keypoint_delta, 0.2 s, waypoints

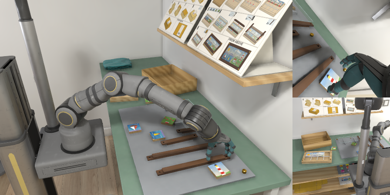R 238 557 628, 0 100 0, 94 0 34, 68, tips 13 -1 105, 18 80 106, 3 79 106. Base. Camera 631, -1 45 89, 100 3 0

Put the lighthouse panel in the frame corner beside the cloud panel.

R502525498t500500500i500500500m500500500 B500500500
